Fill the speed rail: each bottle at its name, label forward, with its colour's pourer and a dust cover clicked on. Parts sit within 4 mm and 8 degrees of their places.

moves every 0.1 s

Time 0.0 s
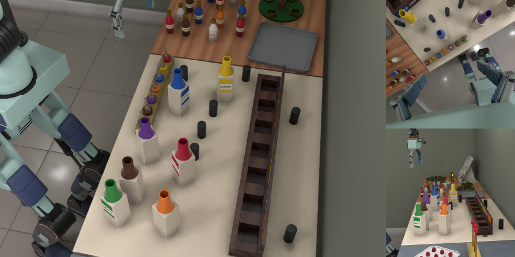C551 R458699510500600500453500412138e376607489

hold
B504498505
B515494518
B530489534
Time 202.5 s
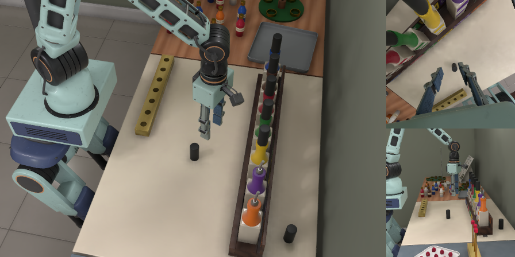C551 R509737447500600500444500417048e440612452

R473542514
R477539512
R482535510
R490525506
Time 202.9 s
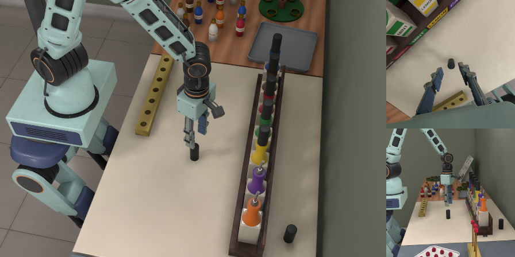C551 R499753452500600500444500417048e444614450

R495516502
R498507500
hold
hold
R500500500
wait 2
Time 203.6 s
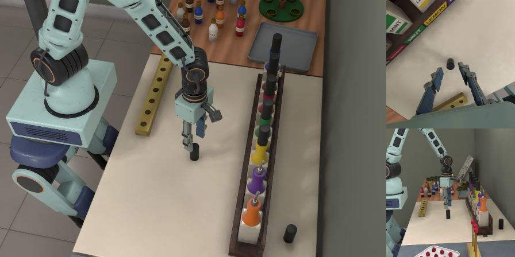C551 R499756452500600500444500417048e447615449

R500505500
R501510500
R501517501
R501522500
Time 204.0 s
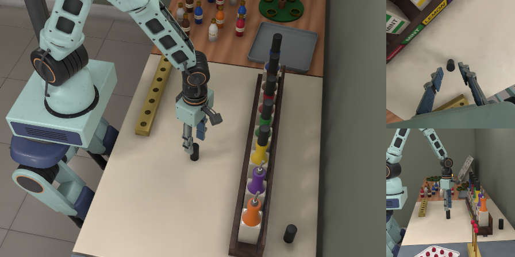C551 R499760452500600500444500417048e451617448

R499520500e516510493
R499513500500500500460
R500506500500500500460
R501503500500500500460
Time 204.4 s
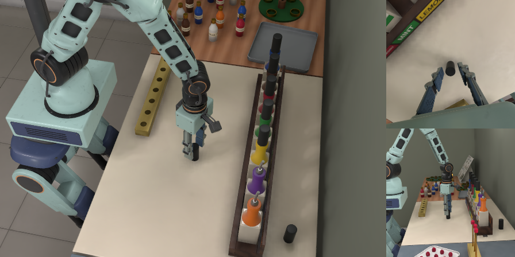C551 R499767452500600500444500417040e456620446

R501501500500500500460
hold
hold
hold
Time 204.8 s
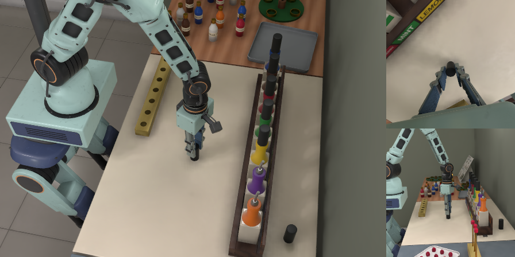C551 R499767452500600500444500417025e457621446

hold
R499494500
R500486499
R504474495
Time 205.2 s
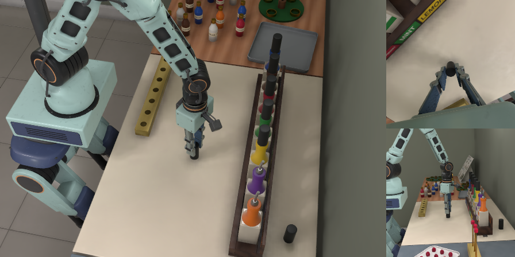C551 R499764452500600500444500417025e454619447

R510464489
R515457483500500500500
R518456479
R521454476
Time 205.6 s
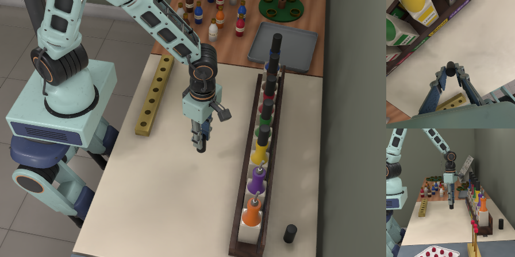C551 R505747445500600500444500417025e443614448

R522455475
R522456474
R522457473
R523458473
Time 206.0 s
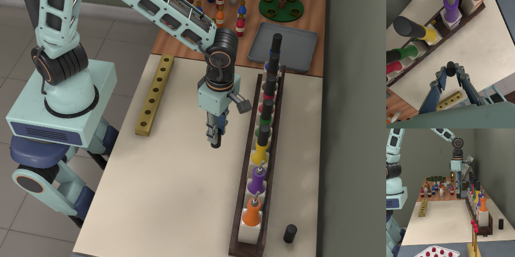C551 R514727434500600500444500417025e440613449

R524458472
R524459471e507506486
R525460470
R526465469
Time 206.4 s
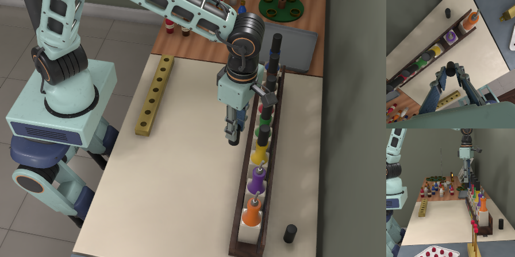C551 R524709422500600500444500417025e443615444

R527471469
R526484469
R523497472
R517506479
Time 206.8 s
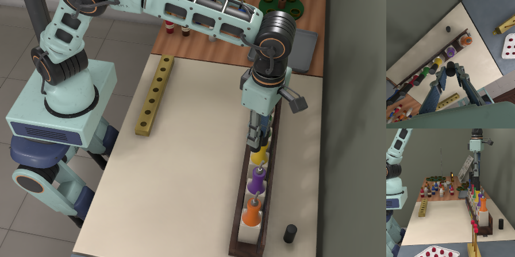C551 R535701409499600501444500417025e452622436

R510509488
R504506496
R501502499
hold
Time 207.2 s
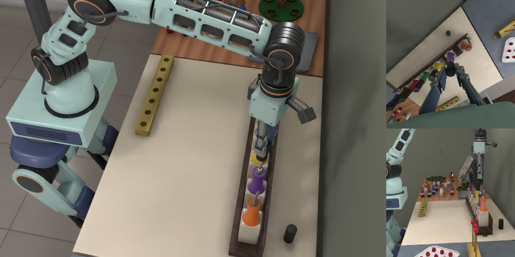C551 R538703406500600500444500417025e455624434

hold
hold
R501503500
R501507500
R501512500
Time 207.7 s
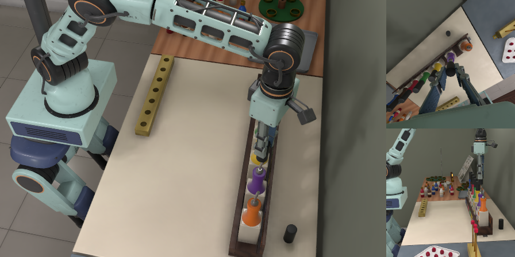C551 R538704406500600500444500417025e455625434

R500516500
R500518500
R500519500
R500519500
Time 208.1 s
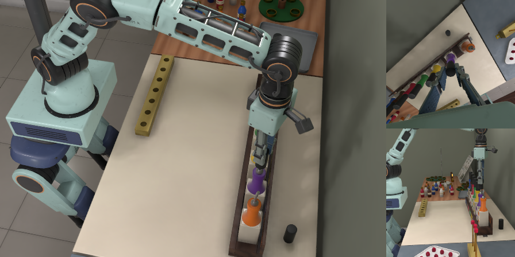C551 R538712406500600500444500417025e456626433

R500519500
R500519500
R500517500
R500513500
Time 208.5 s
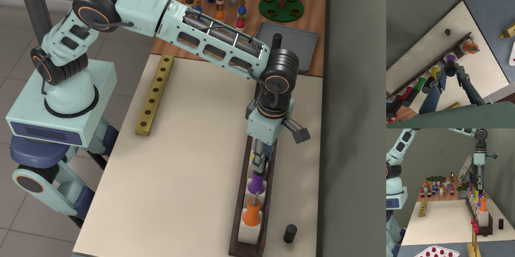C551 R538718406500600500444500417025e457627432

R500515500
hold
R500516500
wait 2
R500510500
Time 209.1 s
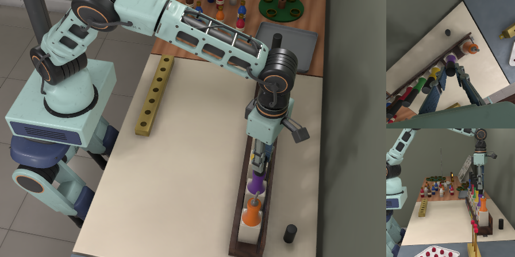C551 R538718406501600499444500417025e457627432

R500505500
R500501500
R500498500
R500497500
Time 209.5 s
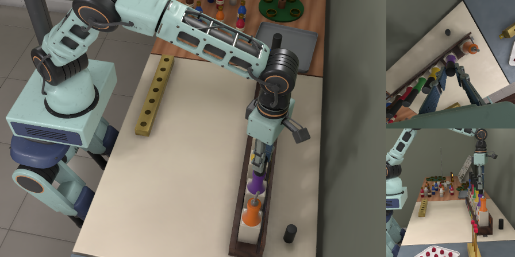C551 R538718406500600500444500417025e457627432

hold
hold
hold
R500501500
R500503500500500500523
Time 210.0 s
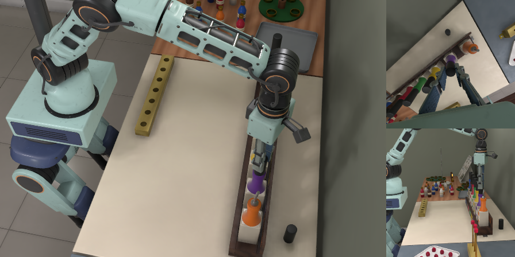C551 R538718406500600500444500417025e457627432

hold
R500500500
hold
hold
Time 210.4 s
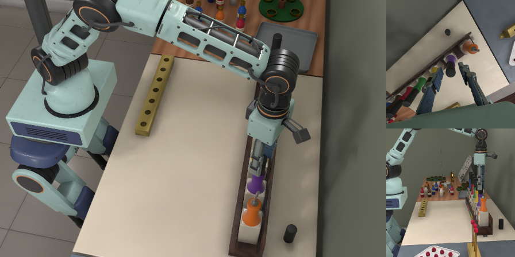C551 R538718406500600500444500417048e457627432

R500500500
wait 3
R500495500
R500488500e496499499
R501482499
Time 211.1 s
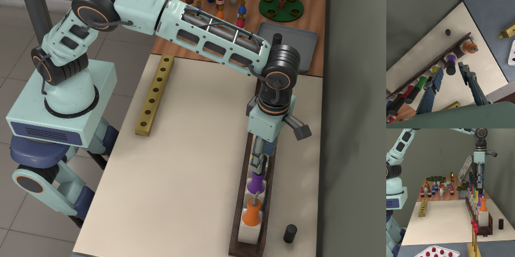C551 R538715406500600500444500417048e457627432

R503480496
R510487491500502500500
R517498484500503500500
R525511477500505500500
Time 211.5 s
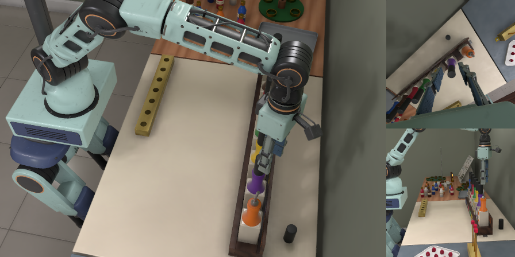C551 R543711401500600500441500419048e460630430

R530520473500506500500
R530530473500507500500
R527536475500507499500
R522542480499507499500
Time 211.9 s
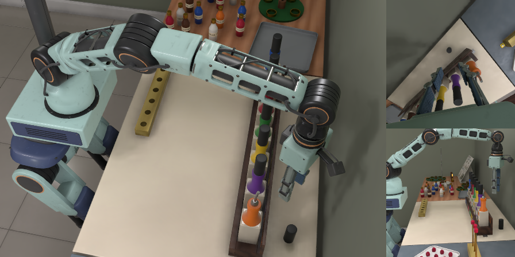C551 R556724390500600501433500425048e474646424

R516546485499507499500
R511549490499507499500
R508549493499506499500
R505545496500505500500
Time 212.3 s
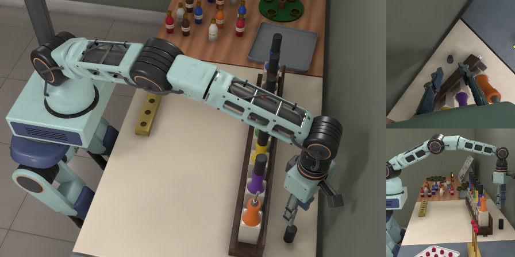C551 R560745386500600500427500432048e481659421

R503539498500504500500
R501527498
R500516500
R500507500
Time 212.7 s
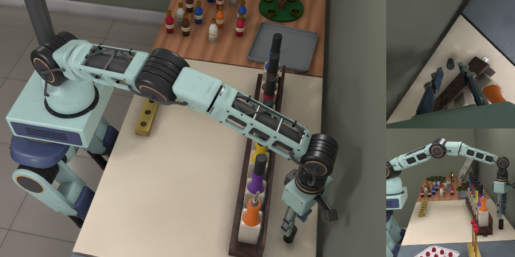C551 R560756386500600500425500434048e483665420

hold
R500500500
hold
R500500500500501500500
hold
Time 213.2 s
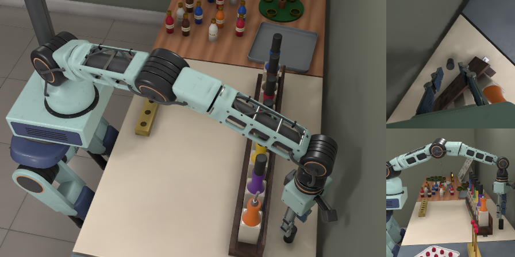C551 R560756386500600500424500435048e483665420

hold
R500505501e498502496
R501511501
R500518500
